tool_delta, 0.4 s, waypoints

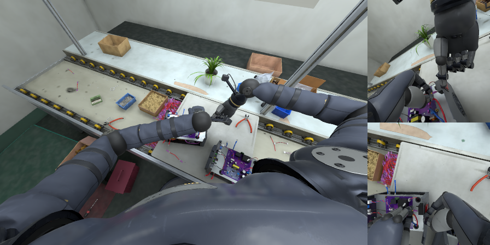R 134 527 322, -70 52 -48, 27 82 50, 0, tips 15 40 124, 17 52 126, 7 44 68, -9 41 60, -21 40 55. L 76 548 330, 0 100 6, -4 6 -100, 0, tips 13 -42 124, 16 -56 126, 6 -45 62, -10 -42 56, -22 -42 51. Base. Head -13 60. Camera 730, 0 86 51, 100 0 0

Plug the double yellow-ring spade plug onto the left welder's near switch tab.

R500499500501501499500t501505499i500496499m500500500r500500500l500499500 L503502501500500500500t503488496i502515495m500500500r500500500l501500500 B500500500
